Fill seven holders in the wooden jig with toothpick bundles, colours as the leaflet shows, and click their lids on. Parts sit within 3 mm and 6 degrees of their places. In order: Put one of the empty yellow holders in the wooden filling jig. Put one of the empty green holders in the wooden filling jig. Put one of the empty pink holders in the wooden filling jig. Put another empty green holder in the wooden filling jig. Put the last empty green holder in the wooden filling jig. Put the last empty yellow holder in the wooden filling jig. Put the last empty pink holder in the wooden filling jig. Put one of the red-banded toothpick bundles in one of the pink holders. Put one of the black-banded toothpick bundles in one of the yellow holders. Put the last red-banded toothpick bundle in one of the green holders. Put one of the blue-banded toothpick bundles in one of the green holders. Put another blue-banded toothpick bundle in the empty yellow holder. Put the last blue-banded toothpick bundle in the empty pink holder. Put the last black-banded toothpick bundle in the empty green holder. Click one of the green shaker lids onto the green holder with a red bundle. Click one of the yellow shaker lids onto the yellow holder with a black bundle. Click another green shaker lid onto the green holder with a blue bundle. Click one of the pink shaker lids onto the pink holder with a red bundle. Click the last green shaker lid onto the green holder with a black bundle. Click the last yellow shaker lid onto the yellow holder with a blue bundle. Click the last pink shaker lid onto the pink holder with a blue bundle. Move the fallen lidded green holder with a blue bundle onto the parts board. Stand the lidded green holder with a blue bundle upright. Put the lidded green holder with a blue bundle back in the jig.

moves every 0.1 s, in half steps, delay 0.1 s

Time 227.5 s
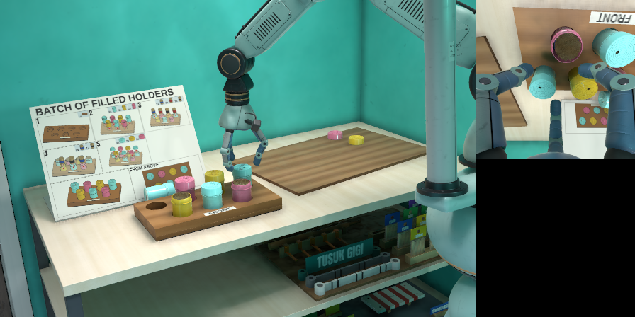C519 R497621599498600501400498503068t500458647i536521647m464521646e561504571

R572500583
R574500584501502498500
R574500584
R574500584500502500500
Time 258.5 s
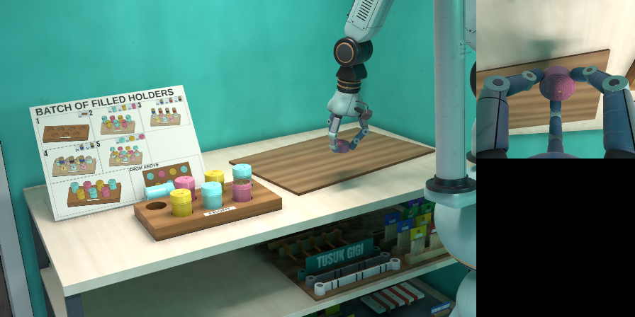C519 R559620615491599510401490510044t500473646i526516646m473516646e597483576

Rm523488490 B500527500
B500529500
B500531500
B500533500
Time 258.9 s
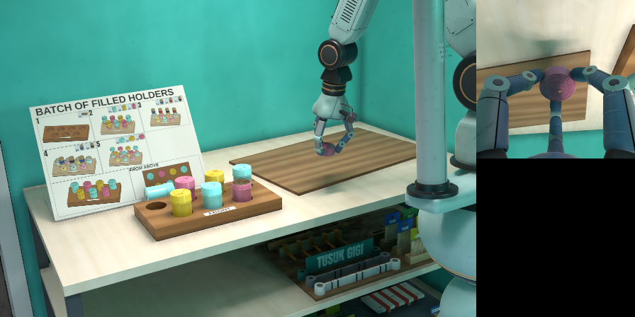C519 R547620609491599510401490510044t500473646i527516646m473516646e585483571

B500536500
B500537500
B501538500
B501537500
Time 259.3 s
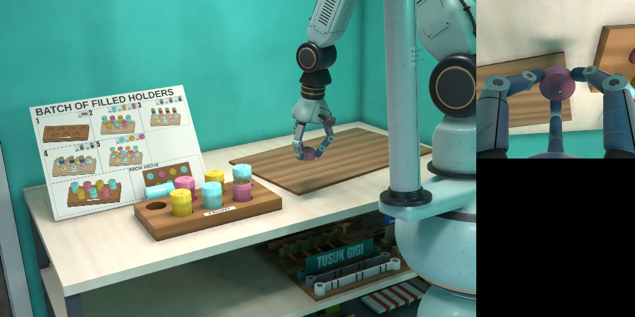C519 R533620602491599510401490510044t500473646i527516646m473516646e571483564

B500538500
B500538500
B500536500
B500535500
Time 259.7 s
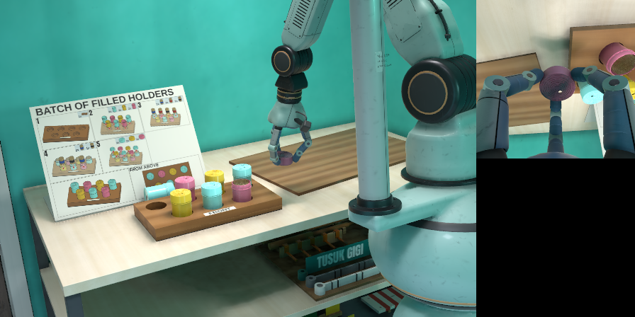C519 R518620595491599510401490510044t500473646i527516646m473516646e556483557

B500533500
B500531500
B500528500
B500526500
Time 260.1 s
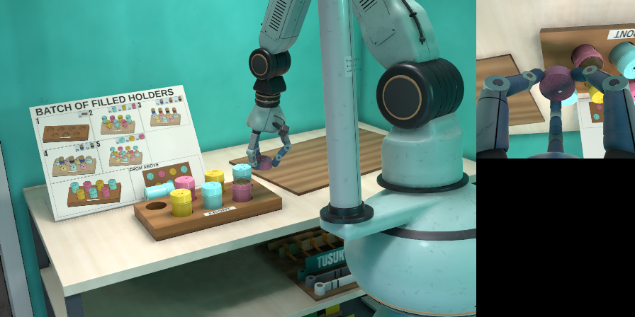C519 R506620589491599510401490510044t500473646i527516646m473516646e544483550

B500523500
B500519500
B500516500
B500512500
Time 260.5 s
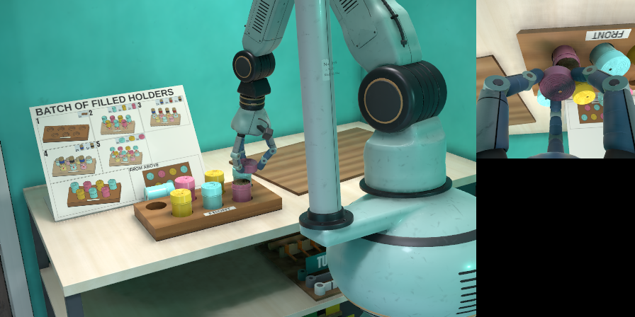C519 R498620585491599510401490510044t500473646i527516646m473516646e536483547

B500508500
hold
hold
hold
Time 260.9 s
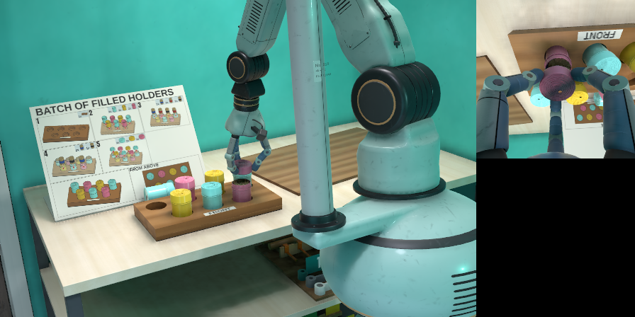C519 R496620584491599510401490510044t500473646i527516646m473516646e534483546

hold
hold
hold
hold
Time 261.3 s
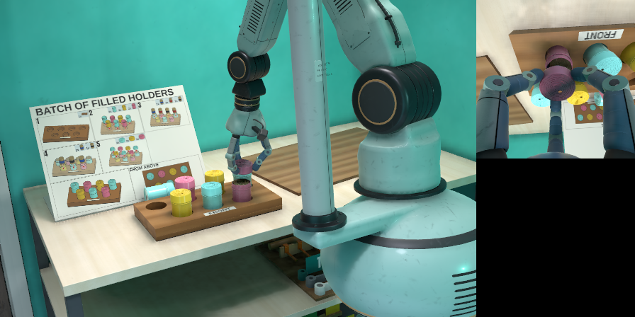C519 R496620584491599510401490510044t500473646i527516646m473516646e534483546

hold
R497500496
R494502495503500499500
R494504495t500515494m523489490
R497508496503500499500
R500510500
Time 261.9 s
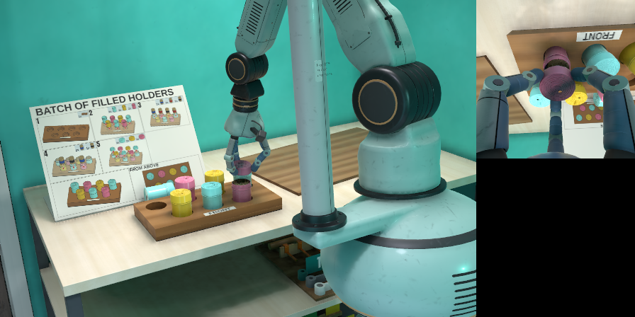C519 R495620583492599511401491510044t500473646i527516646m473516646e533484545

R500512500
R500512500
R500510500
R500510500
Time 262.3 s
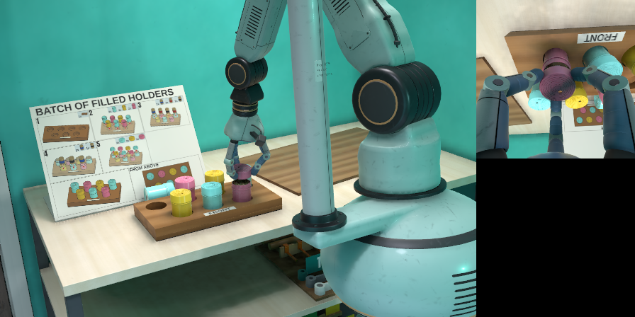C519 R495623583492599512401491510044t500473646i527516646m473516646e531485547

R500510500
R500510500
R500510500
R500510500
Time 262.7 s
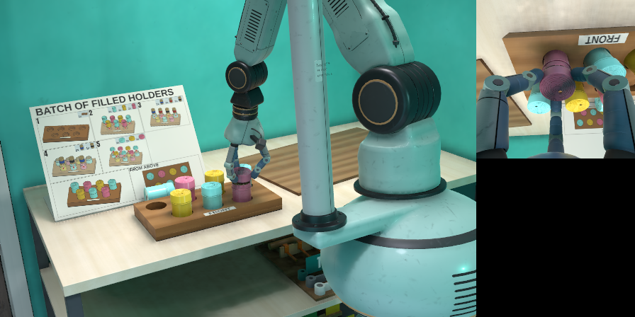C519 R495625583492599512401491510044t500473646i527516646m473516646e530486548

R500508500
R500506500
R500506500
R499504502
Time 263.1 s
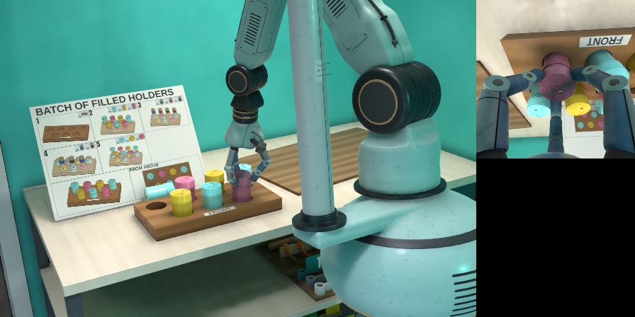C519 R495627583492599512401491510044t500473646i527516646m473516646e529487549

R496502504498500499500
R496502504496500496500
R497504505491500491500
R498504504488500489500
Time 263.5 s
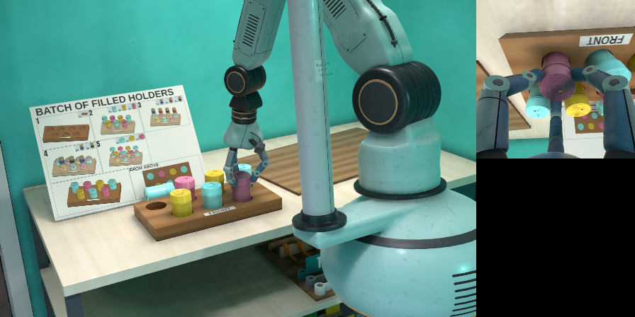C519 R495627584494599509401493510044t500473646i527516646m473516646e528489550

R496504503488500489500
R498506499490500493500
R501506498
R503508499
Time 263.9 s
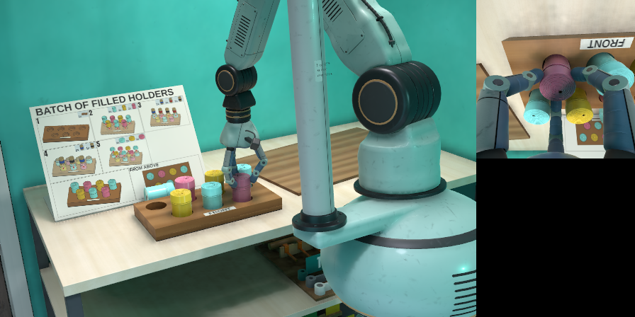C519 R494629584501600501401501510044t500473646i527516646m473516646e526491552

R500510500
R500512500
R500512500
R500516500
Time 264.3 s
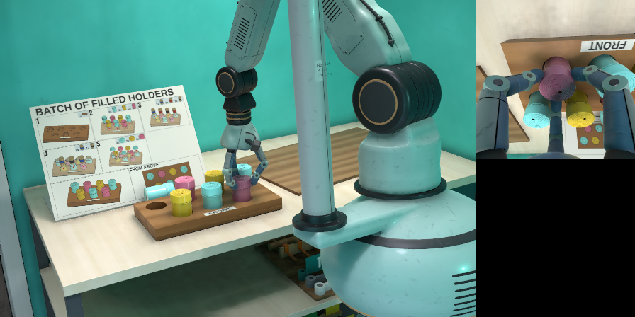C519 R495630584500600501401500510044t500473646i527516645m473516646e526492553

R500520500t500515495i478490491
R500500500t500516493i480488491m521487491
hold
hold
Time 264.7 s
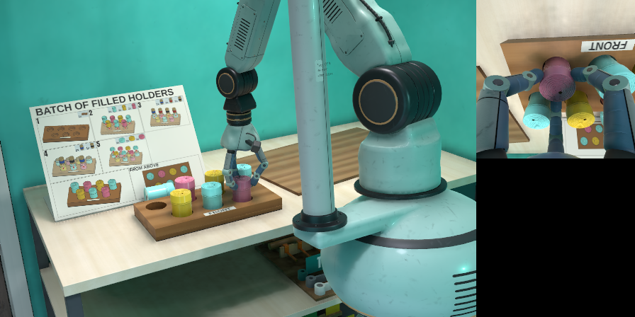C519 R495630584500600501401500510044t500473646i527516645m473516646e526492553

hold
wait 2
R500498500t500512496i485492495m515491494
Rt500503499i496497499m505497499
R500498500t500499500i501500500m499501500
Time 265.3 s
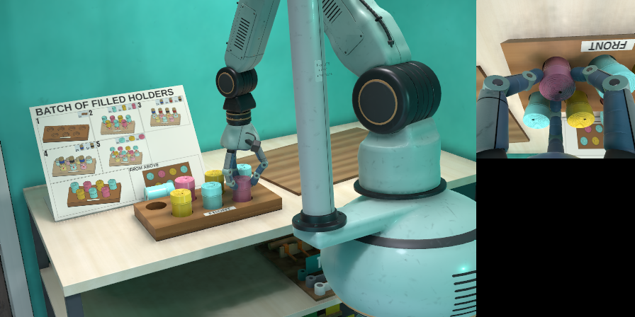C519 R494630584500600501401500510044t500473646i527516646m473516646e526491553

R500498500t500497500i503501500m497502500
R500492500t500494500i504503500m496502500
R500484500t500486500i510506500m490505500
R498470499500504500500t500489500i507504500m493504500
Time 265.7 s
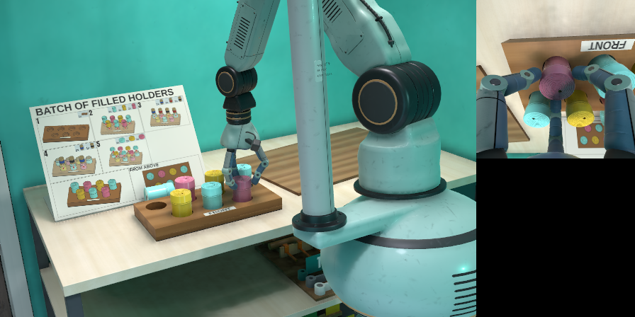C519 R494628584501600501401500510054t500467646i531518646m469518646e527490552

R494458499498510499500m496502500
R480458504498518499500
R463464511500526500500i500500501
R446474513500530500500
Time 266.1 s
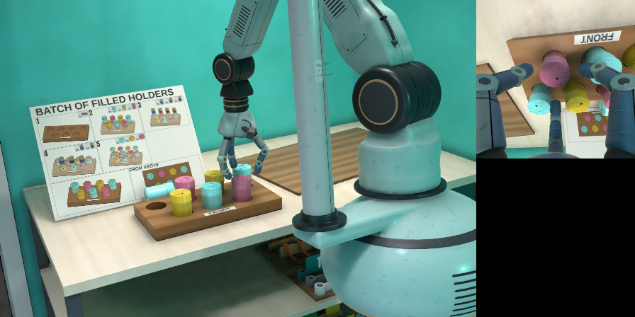C519 R492620584501600501402501520068t500458646i537521646m463521646e529487548

R434482516500532500500
R428490518500534500500
R426492519499536502500
R426496519499536502500
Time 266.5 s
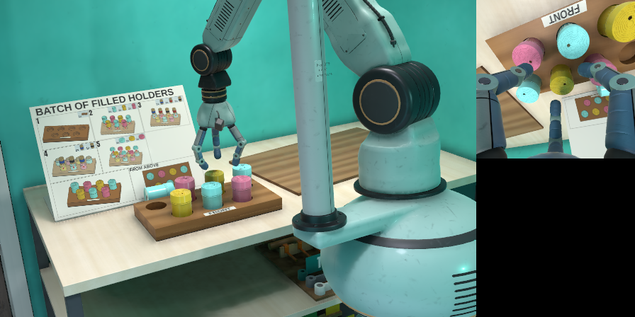C519 R477616588502600501410501544068t500458646i537521647m463521646e522492550

R428498518500536500500
R428498518502536501500
R426498519501536503500
R428500518499536502500
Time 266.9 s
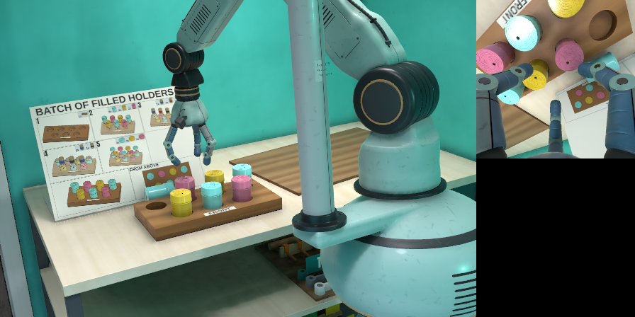C519 R461615592502600500426501567068t500458646i537521647m463521646e514499552

R428502518499536502500
R436504515501534503500
R451508513501530503500
R467512508500528500500
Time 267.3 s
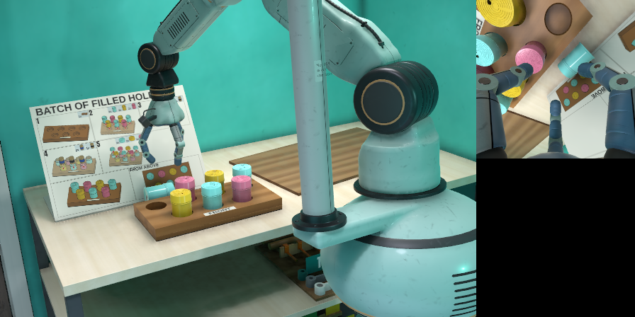C519 R446616596501600500446501584068t500458646i537521647m463521646e506508554

R482512504500526500500
R495508502501516503500
hold
hold
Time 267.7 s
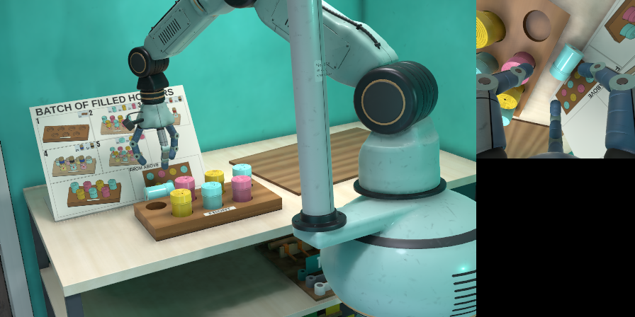C519 R443618597501600500460500591068t500458646i537521647m463521646e505511555

R500500500
Rt500509500i510506500m490506500
Rt500505503i511506501m489506501
Rt500510501i511506500m489506500
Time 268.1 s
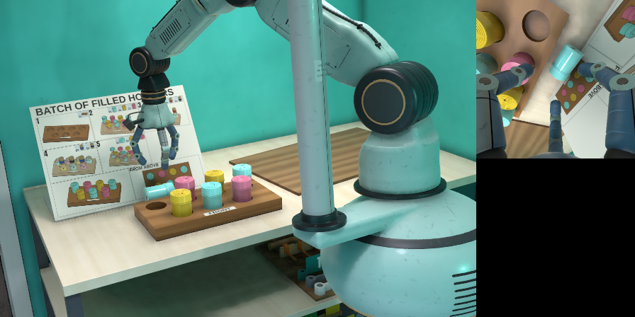C519 R443618597500600500459500591073t500462646i541524647m459524647e505511555

Rt500518494i511507499m490506499
Rt500520493i510506499m491505499
Rt500519492
Rt500516491m496503501
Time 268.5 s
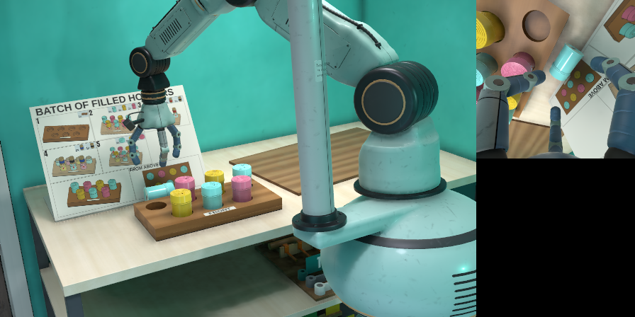C519 R443618597500600500459500591079t500482642i554531647m447531646e505511555

Rt500515491
Rt500513492m499501500
Rt500511494
Rt500510494
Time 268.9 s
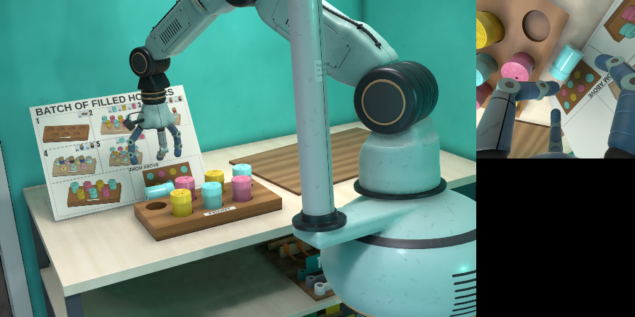C519 R443618597500600500459500591071t500501631i556532647m444533647e505511555

Rt500509494
Rt500509494
Rt500509493
R498506499500498500500t500509493
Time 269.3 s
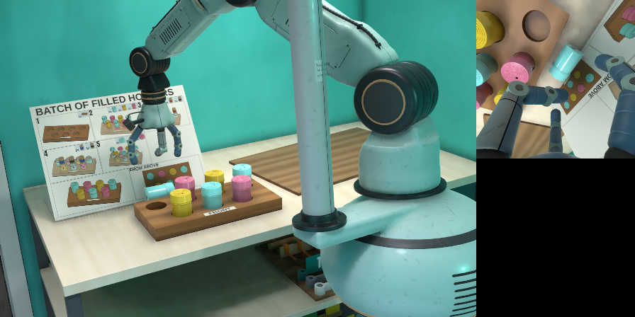C519 R443618597500600500459500591079t500513624i556532647m444533646e505511555

R496516496500496500500t500508492
R497530496500496500500t500509485
R498544499t500507491
R500552500t500504494
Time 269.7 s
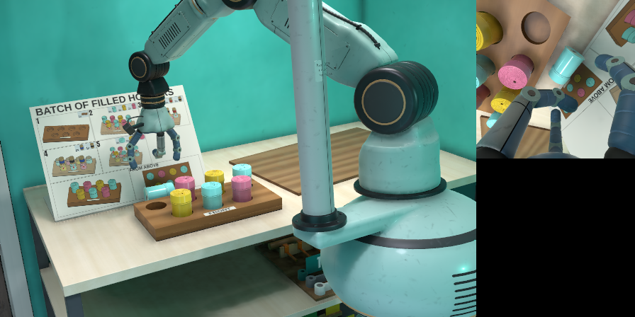C519 R442623596500600500457500590087t500525610i556532647m444533646e503514556

R500552500t500501497
R500546500t500500498
R500538500t500500498
R502526501t500500497
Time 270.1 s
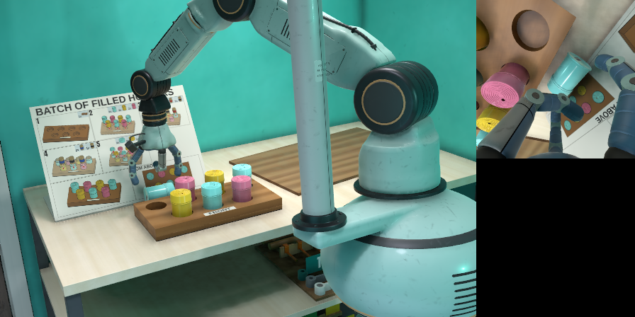C519 R442634596500600500457501590089t500527606i556532647m444533646e500520557

R500516500
R500508500t500500497
Rt500500497
Rt500500496
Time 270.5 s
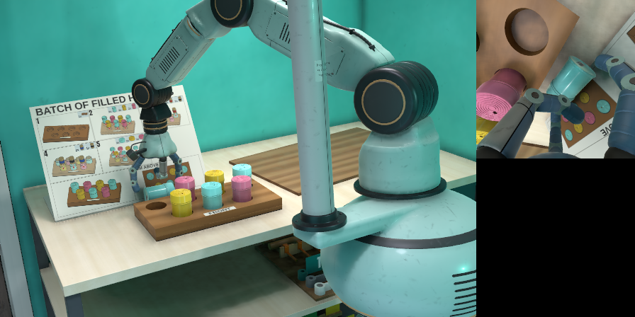C519 R442637596500600500457500590089t500527602i556532647m444533646e500521558

hold
hold
R500504500t500500499
R500510500t500499498
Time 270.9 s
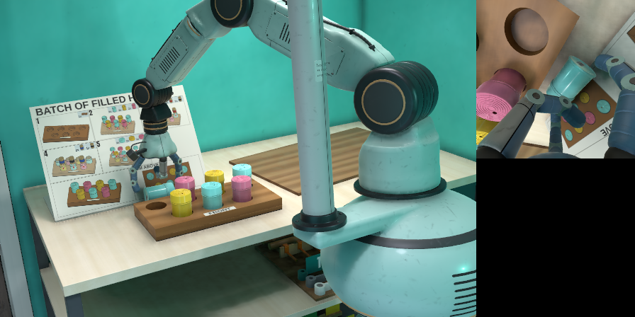C519 R443637596500600500457500590089t500527599i556532647m444533646e500521558

R500512500
R498510499t500499498
R498510499
R500510500t500500499
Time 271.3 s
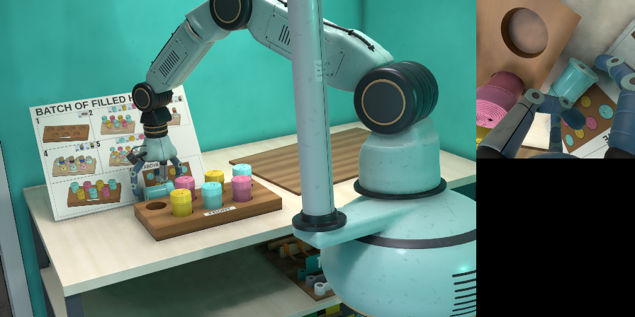C519 R442640596500600500457500590088t500526596i556532647m444533646e499523558

R499510502
R500508500
R500506500t500500501
hold
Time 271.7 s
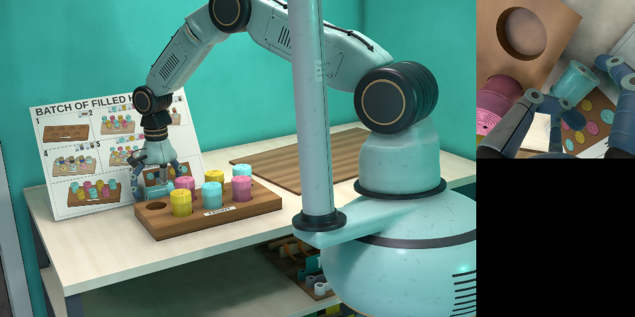C519 R442641596500600500457500590088t500526596i556532647m444533646e499524558

Rt500501501
Rt500501501
Rt500501502i492495501m508495501
Rt500501502i489494501m511493501
Ri494497502m506497502
Rt500499498i496498502m504498502
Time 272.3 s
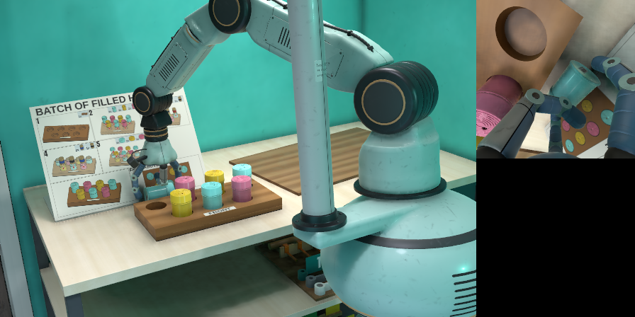C519 R442641596500600500457500590077t500527599i548528647m451528647e499524559

Rt500499499i496497502m504498502
Rt500499499i495497502m505497502
Rt500499499i494497502m505497502
Ri494496502m506496502
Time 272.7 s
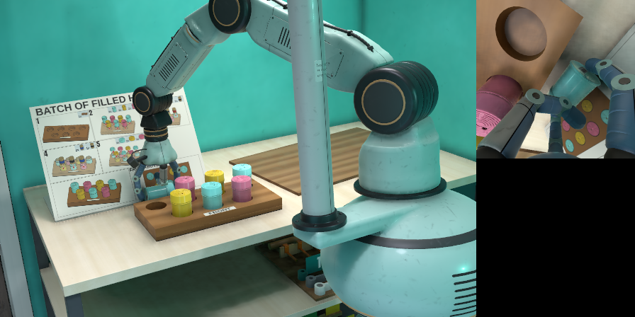C519 R442641596500600500457500590070t500527598i544526650m455526650e499524559

Rt500500499i492496501m507496501
Ri491495500m508496500
Rt500500501i491497500m509497500
Rt500501501i492498500
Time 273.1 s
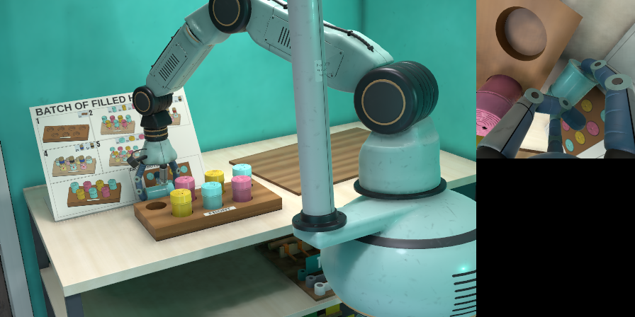C519 R442641596500600500457500590066t500526596i542522651m457523651e499524558

Rt500501502i492499500
R500496500m508498500
R500472500t500501502
R500442500
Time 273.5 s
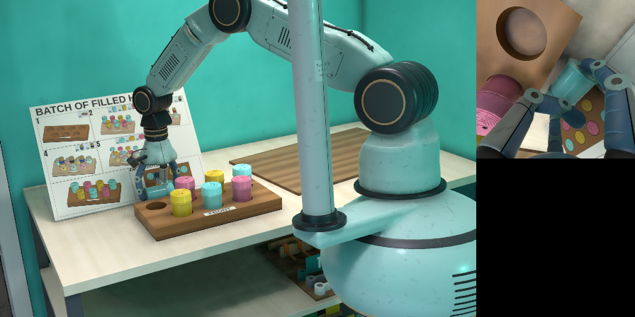C519 R442640596500600500457500590066t500527599i542522652m457523651e499522558

R500426500t500500502
R503430499t500500503
R504434500500502500500
R508438502500504500500
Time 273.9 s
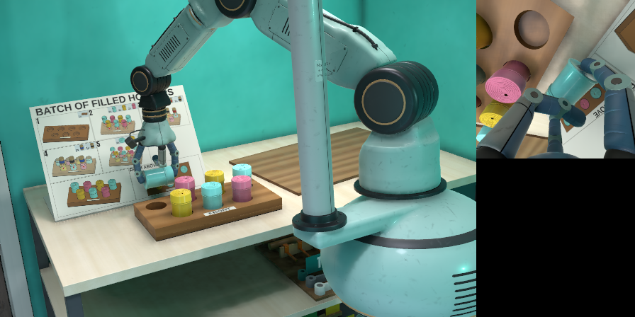C519 R443625596500600500457500590067t500528602i542522652m457523651e503513555

R518450505500510500500
R527462509500516500500
R541478512498522499500
R549490514498526499500
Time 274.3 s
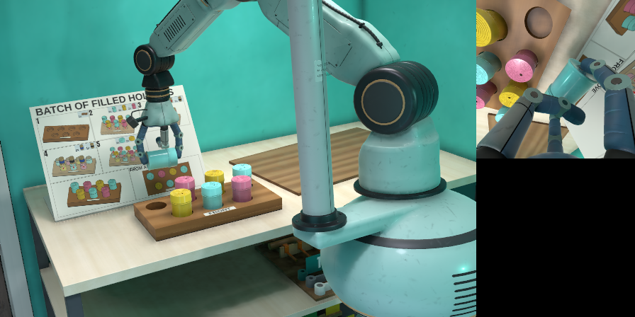C519 R447615597500600500466500594067t500528603i542522652m457523651e509506554

R556498517500530500500
R558502518501530498500
R563504518501532498500
R562502520500532500500
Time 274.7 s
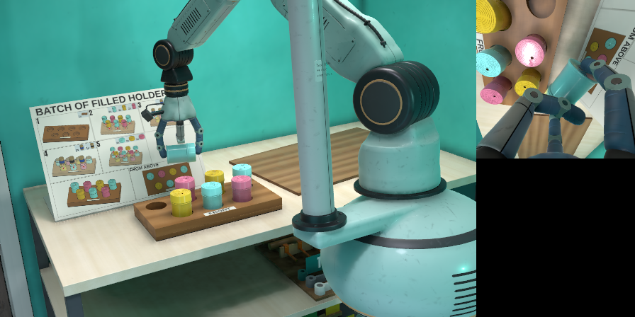C519 R460615601500600500488500599067t500528603i542522652m457523651e515501556

R562502520500532500500
R562502520500532500500
R560504519500532500500
R559502521500532500500
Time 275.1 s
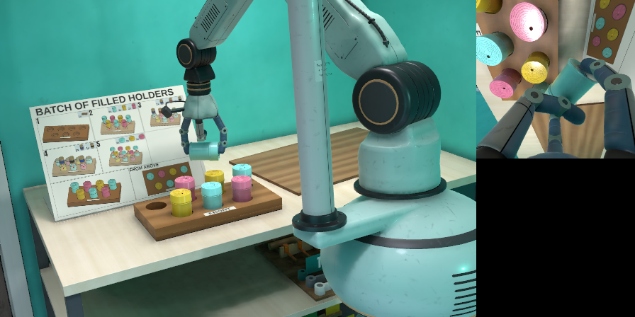C519 R473616605500600500513500599067t500528603i542522652m457523651e522497558

R561502522501532498500
R563504521501534498500
R561504522500534500500
R561502522500532500500
